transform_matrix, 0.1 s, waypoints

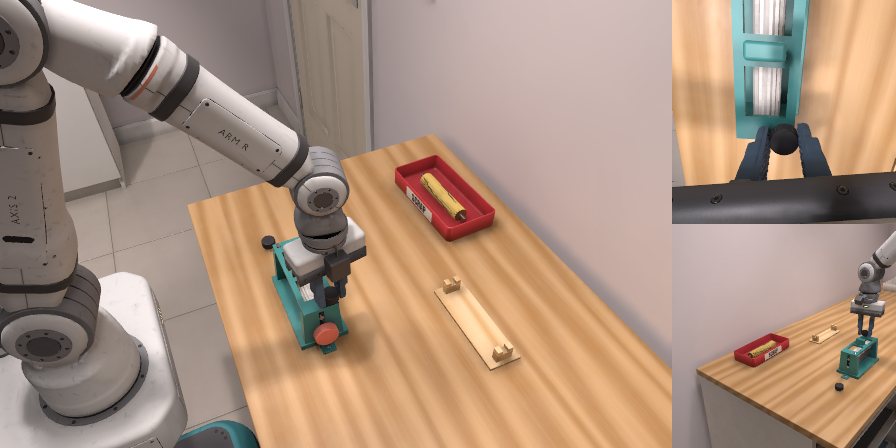R 434 -76 104, 0 1 -100, 99 11 0, 26. Base. Camera 258 -594 750, 26 69 -68, 91 -41 -7
matrix: -0.108 0.994 0.001 0.434 0.994 0.108 0.011 -0.076 0.011 0.002 -1.000 0.104; gripper: 0.026
base: 0.000 0.000 0.000

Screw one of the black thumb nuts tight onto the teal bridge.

matrix: 0.608 0.794 -0.003 0.435 0.794 -0.608 0.005 -0.078 0.002 -0.006 -1.000 0.105; gripper: 0.000
